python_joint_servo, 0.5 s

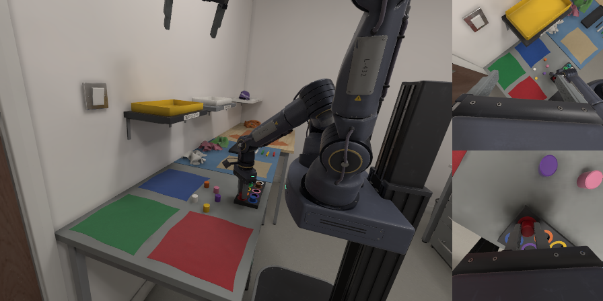R joints -78 91 -59 114 -96 -51 107, 345 -5 39, 0 0 -100, 70 -71 0, 24. L joints -5 7 0 60 4 89 -44, 477 245 605, 40 -41 -82, -70 -71 0, 110. Torso joints 539. Base. Camera 201 780 480, 27 -91 -31, -95 -31 8
right.servo_j([-1.357, 1.586, -1.034, 1.983, -1.669, -0.894, 1.863])
right.gripper.move(0.024)
left.servo_j([-0.081, 0.114, 0.001, 1.054, 0.065, 1.548, -0.763])
left.gripper.move(0.110)
torso.move(0.539)
base.move(0.000, 0.000, 0.000)

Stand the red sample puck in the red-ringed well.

right.servo_j([-1.345, 1.598, -1.020, 1.975, -1.653, -0.885, 1.854])
right.gripper.move(0.037)
